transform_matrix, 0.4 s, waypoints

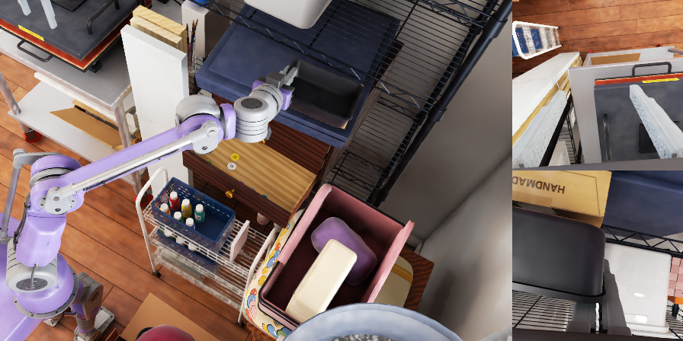R 566 -529 1387, 94 6 -35, -10 99 -9, 3. L 481 176 1244, 0 0 -100, 0 100 0, 80. Camera -185 -774 2251, 48 18 -86, 49 -87 9
right matrix: -0.338 -0.098 0.936 0.566 -0.119 0.991 0.060 -0.529 -0.934 -0.091 -0.346 1.387; gripper: 0.003
left matrix: -1.000 0.000 0.002 0.481 0.000 1.000 0.001 0.176 -0.002 0.001 -1.000 1.244; gripper: 0.080

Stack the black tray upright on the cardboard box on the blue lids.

right matrix: -0.333 -0.096 0.938 0.630 -0.142 0.989 0.051 -0.523 -0.932 -0.116 -0.343 1.378; gripper: 0.004
left matrix: -1.000 0.000 0.002 0.480 0.000 1.000 0.001 0.176 -0.002 0.001 -1.000 1.244
